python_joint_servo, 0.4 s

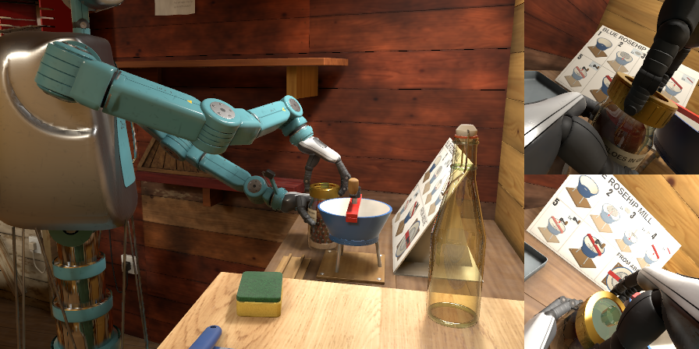R joints 70 -1 -64 55 18 -88 79, 630 -62 161, 0 0 -100, 84 -54 0, 76, tips 14 0 124, 21 91 126, 4 91 125. L joints 51 3 -71 42 85 9 43, 630 -69 77, 26 -90 -35, -96 -28 0, 74, tips 16 -3 125, 21 -91 126, 4 -93 126. Torso joints 362. Base. Camera 219 -1248 462, 20 96 -21, 98 -20 -1
right.servo_j([1.225, -0.012, -1.111, 0.956, 0.320, -1.544, 1.383])
right.gripper.move(0.076)
right.move_thumb(0.014, 0.000, 0.124)
right.move_index(0.021, 0.091, 0.126)
right.move_middle(0.004, 0.091, 0.125)
left.servo_j([0.883, 0.044, -1.248, 0.725, 1.481, 0.151, 0.747])
left.gripper.move(0.074)
left.move_thumb(0.016, -0.003, 0.125)
left.move_index(0.021, -0.091, 0.126)
left.move_middle(0.004, -0.093, 0.126)
torso.move(0.362)
base.move(0.000, 0.000, 0.000)

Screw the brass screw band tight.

right.servo_j([1.200, 0.176, -1.139, 1.172, 0.506, -1.296, 0.960])
right.gripper.move(0.082)
right.move_thumb(0.015, -0.001, 0.125)
right.move_index(0.021, 0.096, 0.126)
right.move_middle(0.004, 0.095, 0.125)
left.servo_j([0.882, 0.043, -1.249, 0.723, 1.480, 0.154, 0.749])
left.gripper.move(0.059)
left.move_thumb(0.016, -0.034, 0.122)
left.move_index(0.021, -0.071, 0.125)
left.move_middle(0.004, -0.081, 0.125)
